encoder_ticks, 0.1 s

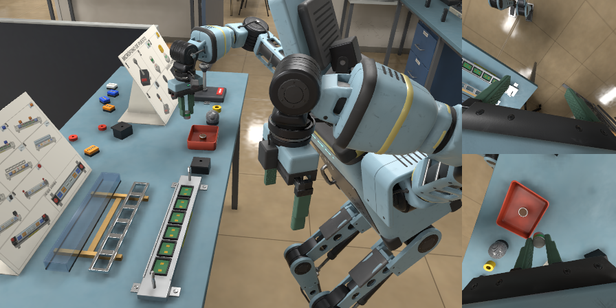R joints -1 116 40 106 -68 87 -82, 467 -408 972, 1 1 -100, 92 39 1, 24. L joints 16 136 41 90 -45 103 -151, 440 345 1174, 0 0 -100, 0 100 0, 110. Torso joints 326. Base. Camera 679 820 1604, -25 -80 -55, -96 28 1
2037,3368,2504,3249,1270,3039,1117,24,2228,3594,2516,3073,1535,3217,331,110,326,0,0,2048

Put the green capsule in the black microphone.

2107,3292,2477,3228,1236,3118,1050,14,2228,3594,2516,3073,1535,3217,331,110,326,0,0,2048
